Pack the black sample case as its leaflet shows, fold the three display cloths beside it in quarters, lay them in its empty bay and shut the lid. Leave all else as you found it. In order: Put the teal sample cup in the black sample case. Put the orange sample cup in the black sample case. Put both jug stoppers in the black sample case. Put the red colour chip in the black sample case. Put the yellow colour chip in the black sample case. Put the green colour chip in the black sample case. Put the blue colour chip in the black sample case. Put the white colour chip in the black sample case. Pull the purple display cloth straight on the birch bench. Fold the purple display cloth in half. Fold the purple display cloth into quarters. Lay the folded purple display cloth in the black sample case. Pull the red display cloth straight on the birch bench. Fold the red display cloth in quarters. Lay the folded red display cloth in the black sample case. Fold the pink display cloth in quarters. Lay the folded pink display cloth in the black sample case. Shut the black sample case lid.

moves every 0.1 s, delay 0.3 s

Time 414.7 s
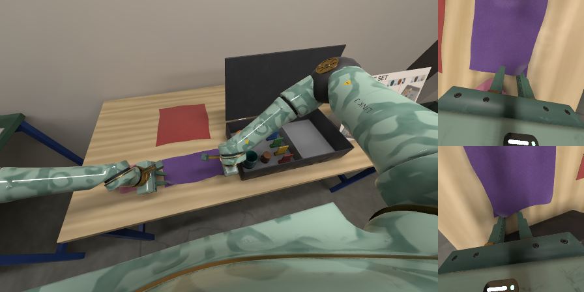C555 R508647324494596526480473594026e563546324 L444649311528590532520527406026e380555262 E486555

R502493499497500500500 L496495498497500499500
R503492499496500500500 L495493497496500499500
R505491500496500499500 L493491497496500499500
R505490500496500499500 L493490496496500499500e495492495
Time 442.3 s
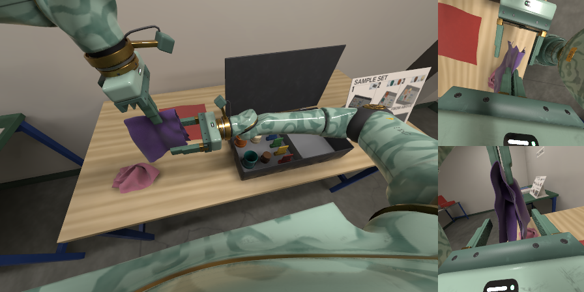C555 R468579312402500479479500598085e591567311 L465565313514599503521500402003e398501271 E486555

R500499499500499500460
R500500499500500500460
R500500500500500500460
R500499500500500500460
hold
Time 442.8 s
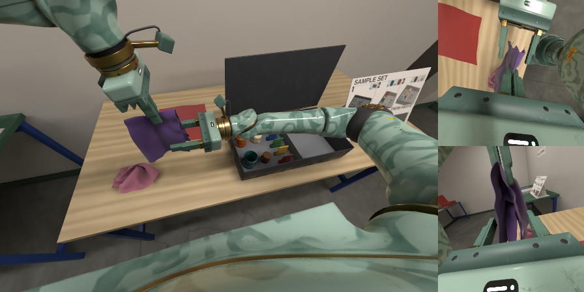C555 R468579312402500478478500598040e591567311 L465565313514599503521500402003e398501271 E486555

hold
hold
hold
hold
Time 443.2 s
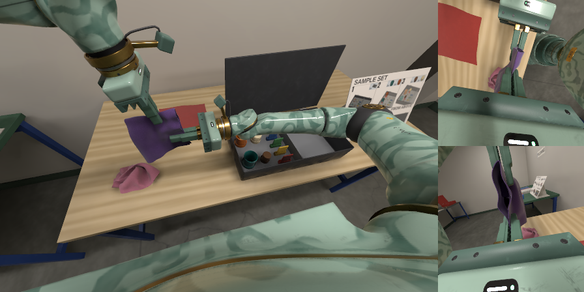C555 R468579312402500478478500598003e591567311 L465565313514599503521500402003e398501271 E486555

hold
hold
hold
hold
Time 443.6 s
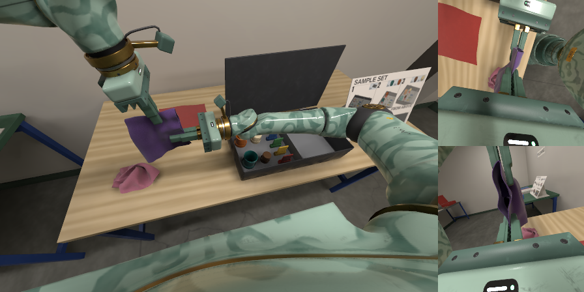C555 R468579312402500478478500598003e591567311 L465565313514599503521500402003e398501271 E486555

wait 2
R501500499500500499500 L500500500500500499500
R501501500501500497500 L499500500501500498500
R501501500501500495500 L499501499501500496500
R502501500501500494500 L499502499502500493500
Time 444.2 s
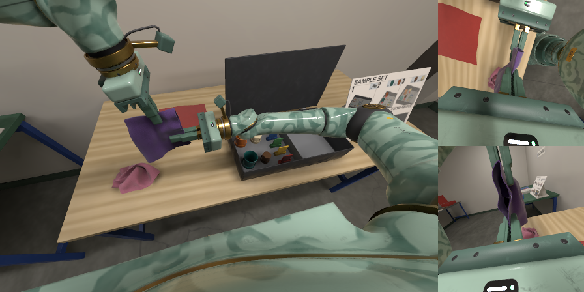C555 R468579312402500478478500598003e591566311 L465565313514599503521500402003e398501271 E486555

R503501500502500492500 L499503499502500491500
R503502501503500489500 L498504499502500489500e482514491
R503503501503500487500 L498505500502500488500e481514489
R504503501503500486500 L498506499503500487500e479519488
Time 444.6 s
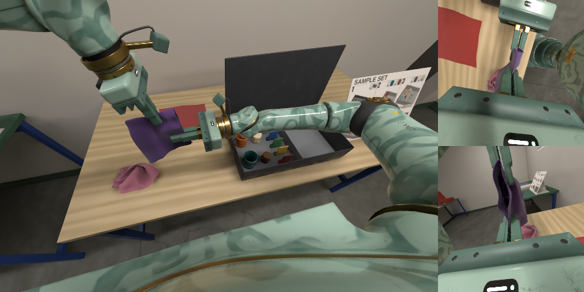C555 R469580313403507479479500598003e592559314 L464566313521598505521500402003e393505269 E486555

R505502502503500486500 L498505499503500486500
R504502501503500486500 L498506499503500486500
R504503501503500486500 L498506500503500486500
R504503502504500486500 L498507500503499486500
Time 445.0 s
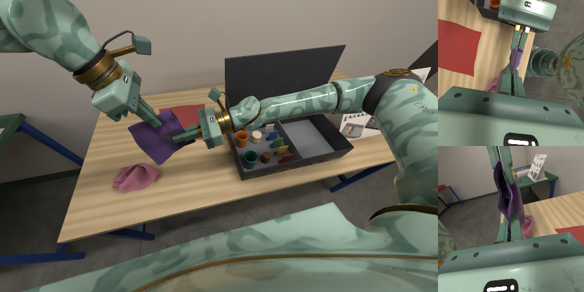C555 R470581313406526480479500598003e590542318 L464568313539592508521500402003e384513264 E486555

R504502502504499486500 L499507500503499486500
R504502501503500485500 L499507500503500486500
R505503501503500485500 L499507499503500487500
R505503501503500486500 L499508500503500487500
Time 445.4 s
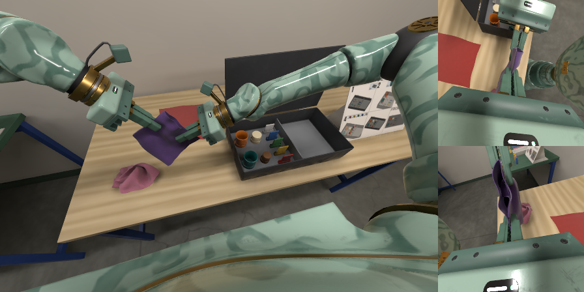C555 R472583314413545481479500598003e583523319 L463571313557581512522500402003e376523258 E486555

R504502502503500486500 L500508500503500486500
R504502502503500486500 L500508500503500486500
R504502501503500486500 L500508500503500486500
R504502501503500486500 L501509500503500486500
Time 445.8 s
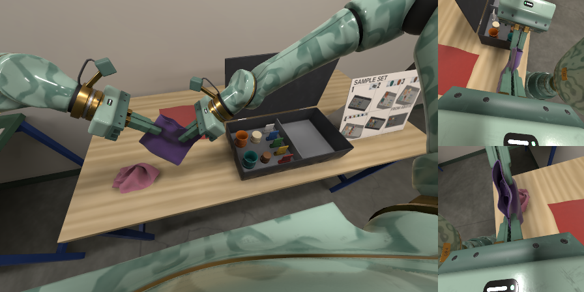C555 R474584314424563483479501598003e572505316 L462575314572568515521500402003e372533252 E486555

R504502501504500486500 L501509500503500486500
R504503501504500486500 L501509500504500486500
R504503501503500486500 L502509501504499486500
R504502502503500487500 L502509501503499487500
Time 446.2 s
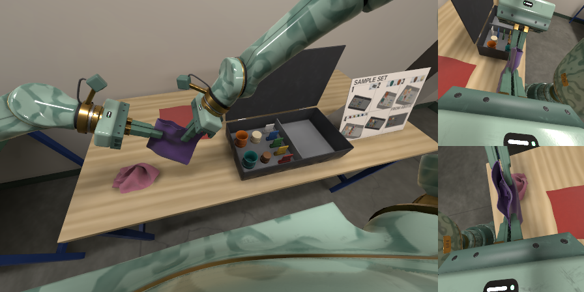C555 R475585315439578486479501598003e558491309 L463579314584551517521499402003e370544248 E486555

R504502502503500488500e474488483 L502509501502500488500
R504502501503500488500e479493487 L502508500502500489500
R503501500502500490500e484496490 L502507500502499490500
R502501500501500493500 L501505500502499492500
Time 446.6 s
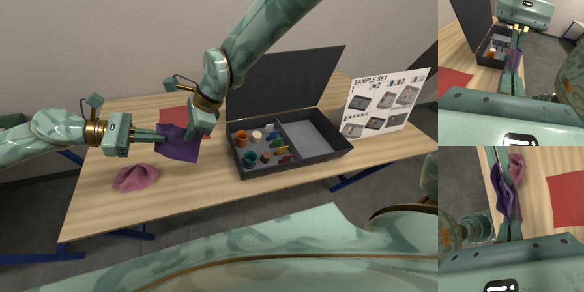C555 R477587316456589490479500598003e545484301 L463583314593532520521500402003e371555245 E486555

R502501500501500495500 L501503500501500495500
R501500500501500497500 L502502500501500497500
hold
hold
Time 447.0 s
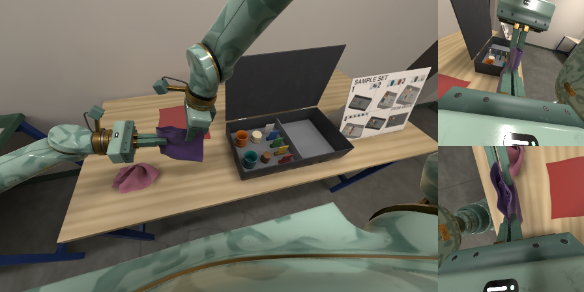C555 R478587316468594493479501598003e539482298 L464585315596519521522500402003e372561243 E486555

hold
hold
hold
L500499499500501500537
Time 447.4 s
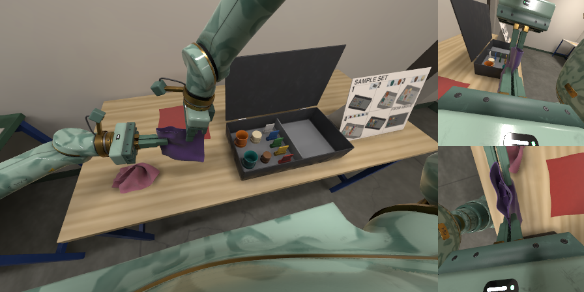C555 R478587316470595493479500598003e538482297 L464585315596517521522500402003e372562243 E486555

hold
L500500500500500500500
hold
hold
hold
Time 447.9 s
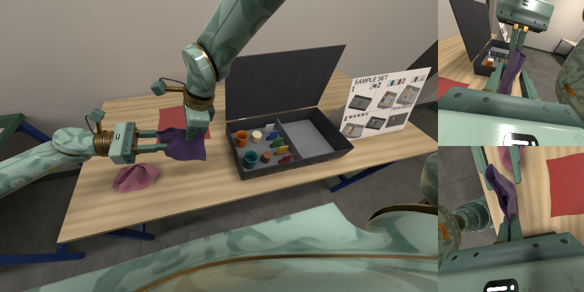C555 R478587316469595493479500598003e538482297 L464585314596517521521500402040e372562243 E486555

L500499499
L496498498
L491498498
L486497496
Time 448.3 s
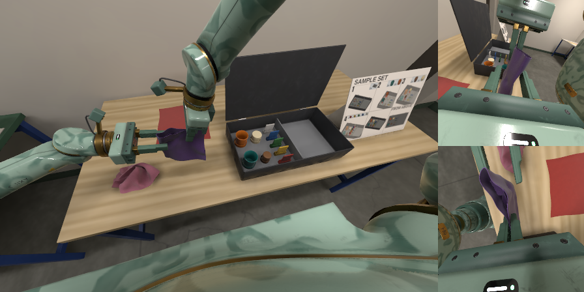C555 R478587316469595493479500598003e538482297 L464585314596517521521500402040e372562243 E486555

L481496495
L476495494e493489487
L473495494
L473495494
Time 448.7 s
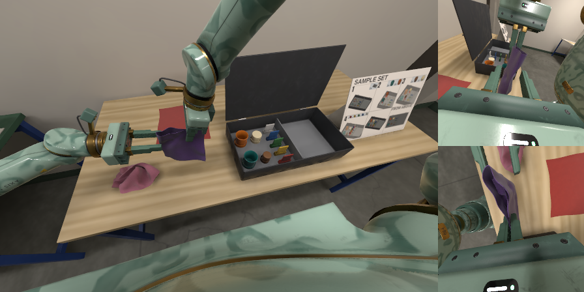C555 R478587316469595493479500598003e539482297 L458584313596517521521500402040e370560239 E486555

L474495494
L477495495
L482496495
L490498497
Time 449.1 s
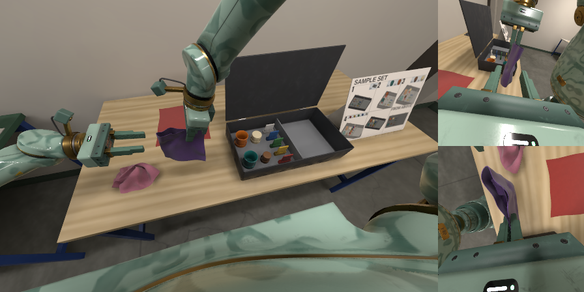C555 R478587316469595493479500598003e538482297 L446582311596517521521500402040e368556233 E486555

hold
hold
hold
hold
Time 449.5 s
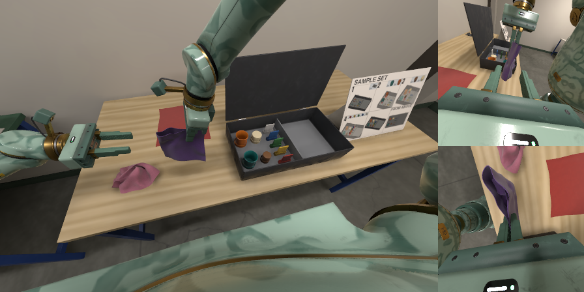C555 R478587316469595493479500598003e538482297 L441581310596517521521500402040e367555231 E486555

hold
R504500501500500499500e505501503
R508500502e509501505
R514500504501500499500e515501507
R521501507e522502509
R528501510501500498500e530504512
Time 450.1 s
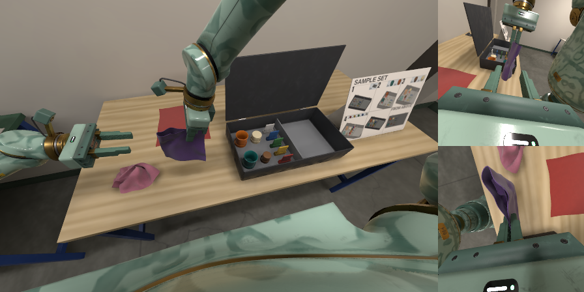C555 R479587317470595493479500598003e541482298 L441581310596517521521500402040e367555231 E486555

R534502512501500497500e537506513
R540502514501500497500e543509512
R543502515501500497500e547511510
R544502516502500497500e548513508
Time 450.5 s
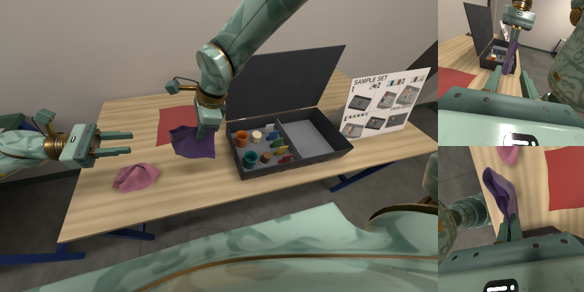C555 R489588320472596495479499598003e553484303 L441582310596517521521500402040e367555231 E486555

R545502516502500496500e548515505
R544502516502500496500e547517502
R543502517502500497500e545518499
R543502518502500498500e543518495
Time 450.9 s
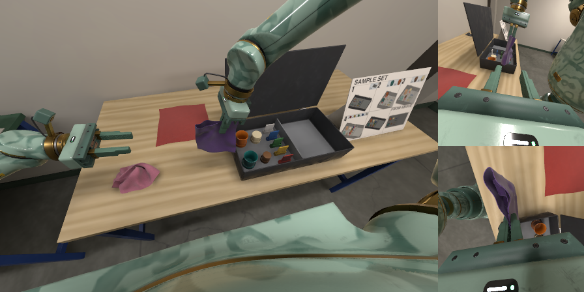C555 R507589327475597497479498598003e574490306 L441581310596517521521500402040e367555231 E486555

R544502518502500498500e541520493
R543502519502500498500e539521491
R542501520502500498500e537523490
R542502520502500498500e535526489
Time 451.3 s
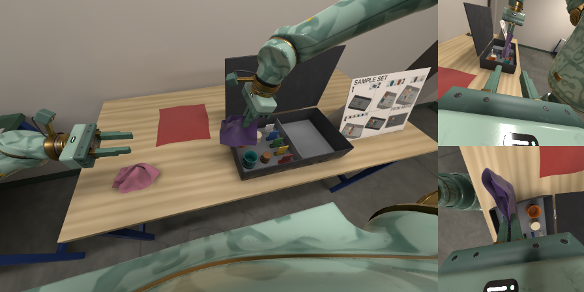C555 R526590334478598500479495598003e594498305 L441581310596517521521500402040e367555231 E486555

R542502520502500498500e533528488
R542502520502500499500e530529487
R542501520503500499500e527528486
R542501520e522528488
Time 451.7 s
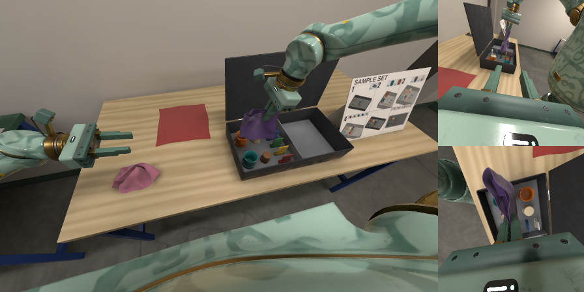C555 R544591343480598503479493597003e609510300 L441581310596517521521500402040e367555231 E486555

R541501520502500499500e518527489
R541502520502500499500e514522490
R541502520503501499500e511520492
R541502520503500499500e508514493
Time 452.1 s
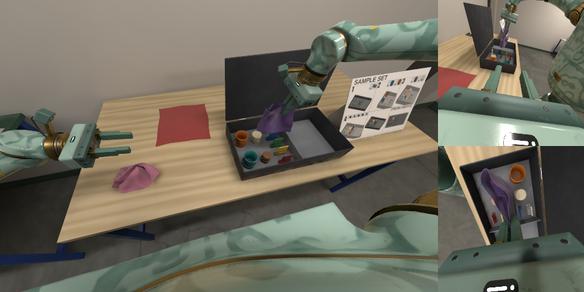C555 R563592352481598506479490597003e619522294 L441581310596517521521500402040e367555231 E486555

R540503519502500499500e504509497
R536504518502500499500
R533505517503500499500
R529508516
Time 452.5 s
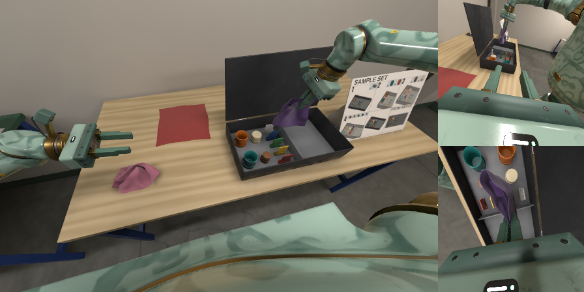C555 R581593361482598510479487597003e622528291 L441581310596517521521500402040e367555231 E486555

R525509515502500499500
R521512514502500499500
R519513513502500500500
R517513512502500500500
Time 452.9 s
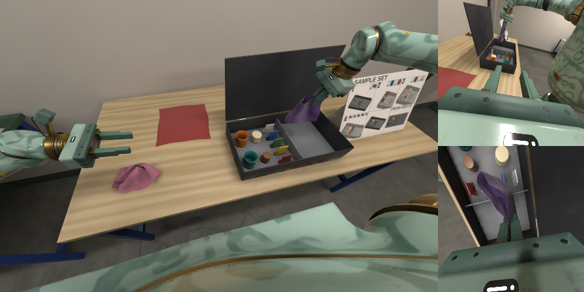C555 R594596368483598512479484596003e622530293 L441581310596517521521500402040e367555231 E486555

R516514511502500500500
R516515511
R516514511502500500500
R515514510
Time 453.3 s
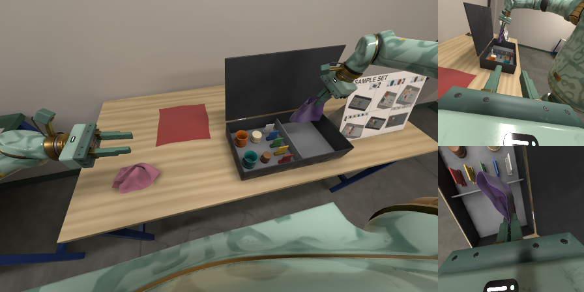C555 R603602373483597514479482596003e620533296 L441581310596517521521500402040e367555231 E486555

R513515509
R511516508501500500500
R508516507
R506516504
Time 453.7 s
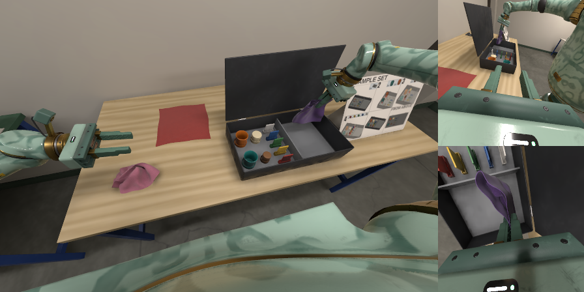C555 R609608378482597516479481596003e616536300 L441581310596517521521500402040e367555231 E486555

R504517502501501500500
R503517502
R501517501
R501516499
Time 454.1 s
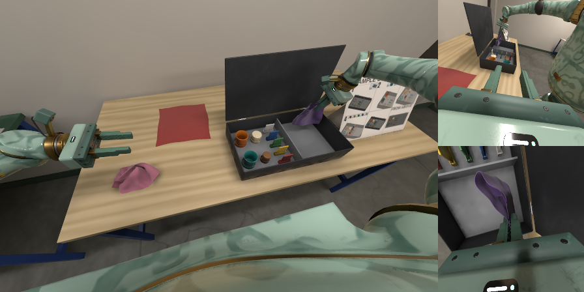C555 R612616380482597516479480596003e613541303 L441581310596517521521500402040e367555231 E486555

R502515497501500500500
R501514495
R502512493501500500500
R503511491502499500500
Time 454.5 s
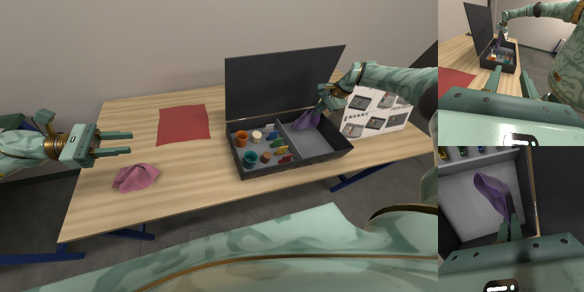C555 R613623381482597517480479596003e611545304 L441581310596517521521500402040e367555231 E486555

R503509489
R503509487502500501500
R503509487
R503508487502500501500
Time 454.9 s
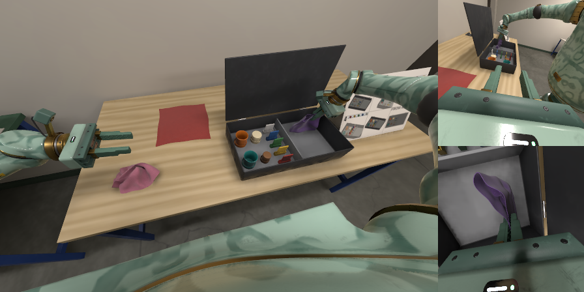C555 R614628378482597519479477595003e614547301 L441581310596517521521500402040e367555231 E486555

R502508487
R503509487502500500500
R503510488502500500500
R502510489502500501500
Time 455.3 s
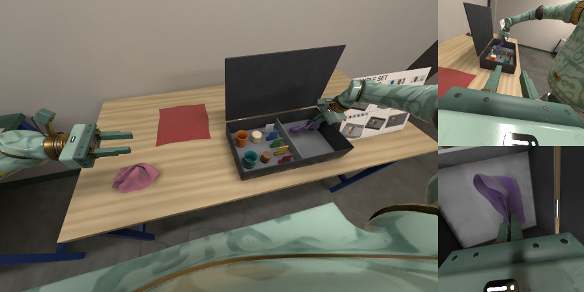C555 R615632372481596522479475595003e619547296 L441581310596517521521500402040e367555231 E486555

R503510488
R502510488502500501500
R503510489
R503510489502500500500
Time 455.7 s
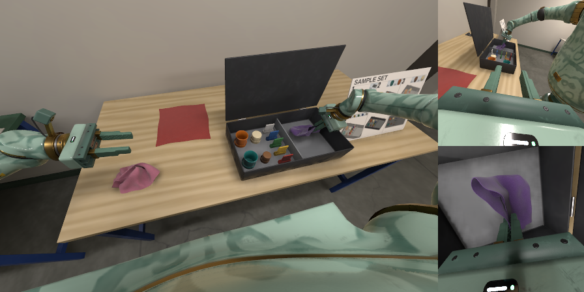C555 R616637367481595524479472594003e622548292 L441581310596517521521500402040e367555231 E486555

R502510488
R502510489501500501500
R502509490501500501500
R502507492502500500500
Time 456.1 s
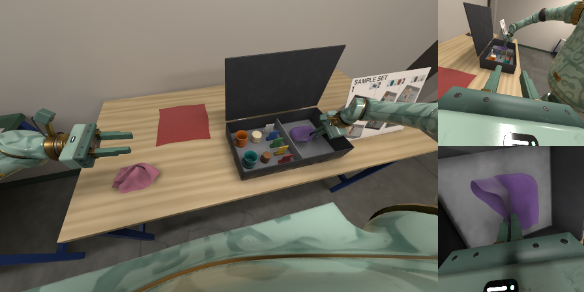C555 R617642363481594526480470593003e624548288 L441581310596517521521500402040e367555231 E486555

R502505493
R501503495
R500502497
hold
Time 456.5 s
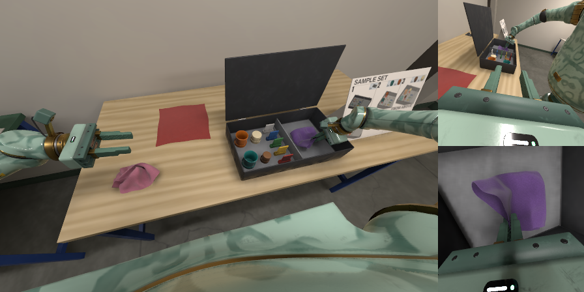C555 R618645359480594528480468593003e626549286 L441581310596517521521500402040e367555231 E486555

hold
hold
hold
R500500500500500500540
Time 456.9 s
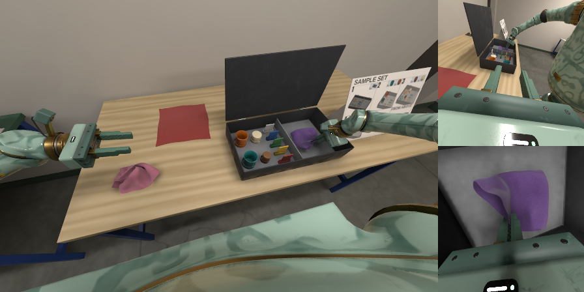C555 R618646358480594529480468592003e626549286 L441581310596517521521500402040e367555231 E486555

R500500500500500500540
R499500500500500501540
R499500499500500501515e499498503
R500500499499500500500
hold
R500500498498500499500
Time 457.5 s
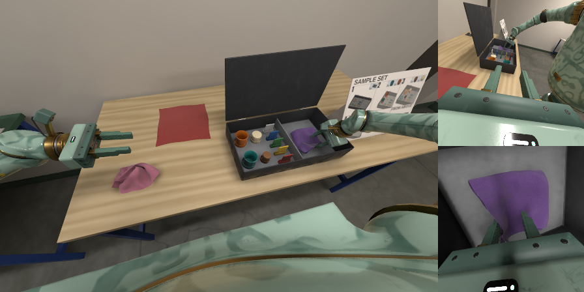C555 R618646358480594528480468593056e625549286 L441581310596517521521500402040e367555231 E486555

R501499495497500498500
R501498493495500497500
R502498492493501496500
R502497490492501495500
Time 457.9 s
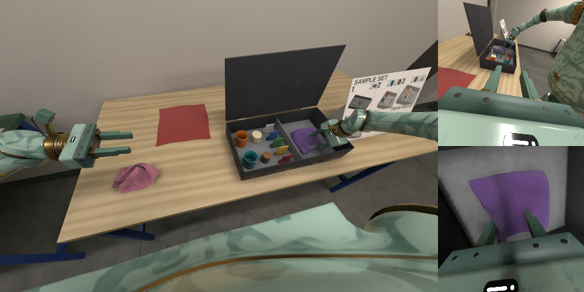C555 R618646357481595526480470593058e625548287 L441581310596517521521500402040e367555231 E486555

R503495490492501495500
R503494490493501496500
R502492492494500496500
R501488493496500496500
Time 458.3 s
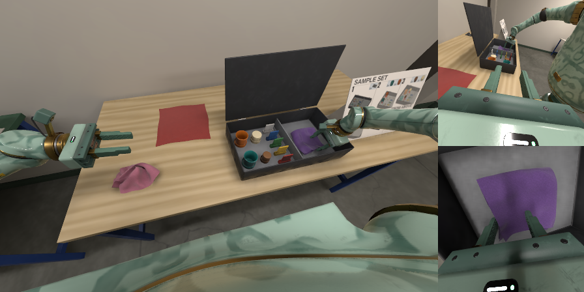C555 R619645353487598517479481596058e625546288 L441581310596517521521500402040e367555231 E486555

R501485494497500497500
R501482495497500497500
R500479496497500497500
R498474497497500498500
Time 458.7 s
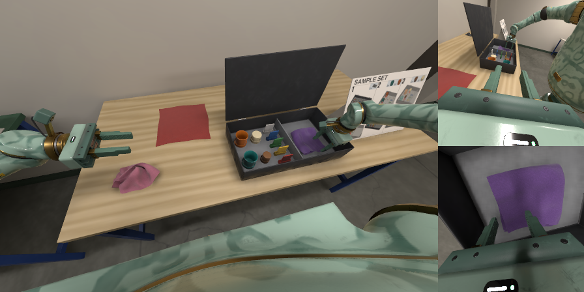C555 R620641350492599509479489597058e626544286 L441581310596517521521500402040e367555231 E486555

R498469497497501498500
R497465498497501498500
R497465498497500498500
R497468498
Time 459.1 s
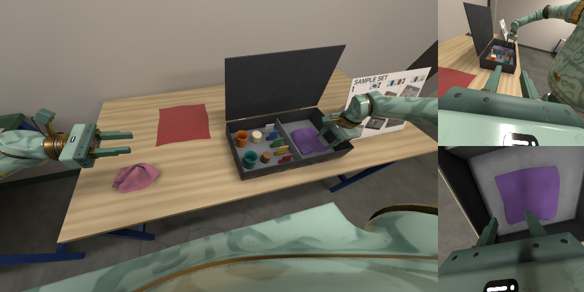C555 R620631348496600505479494598058e629540282 L441581310596517521521500402040e367555231 E486555

R497472499498500499500
R498479499498500499500
R499487499498500499500
hold
